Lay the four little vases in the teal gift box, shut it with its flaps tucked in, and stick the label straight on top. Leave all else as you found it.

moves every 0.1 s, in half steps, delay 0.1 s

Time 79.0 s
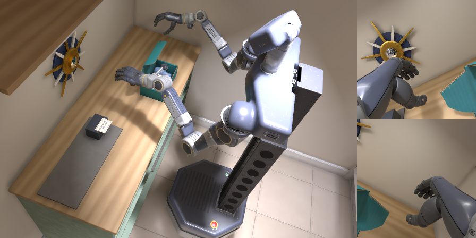C551 R509757610445583495419447525054t515512625i521581626m504581626r488582622l472584609e612761561 L474762511460584535582550473053t515487624i521419625m504418625r488418622l473416609e558774433

R483524497499500498500
R495510496
hold
hold
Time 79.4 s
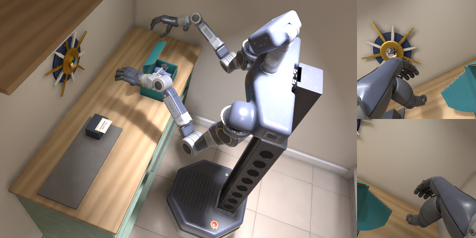C551 R506762610446584494418449525054t515512625i521581626m504581626r488582622l472584609e609761561 L474762510460584535582550473053t515487624i521419625m504418625r488418622l473416609e558774433

R499502491 L505502504
R496506483 L508506512
R493510471 L510510522
R493512464 L513512530
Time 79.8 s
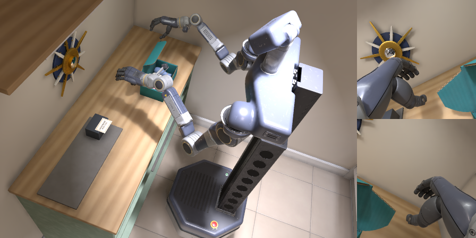C551 R505763608446584494418449525054t515512625i521581626m504581626r488582622l472584609e609762560 L475763513460585535582550473053t515487624i521419625m504418625r488418622l473416609e559774434

R494508463e507510488 L516508530501500502500
R499502467 L520502525
R508498473 L525498515
R516500474 L528500505
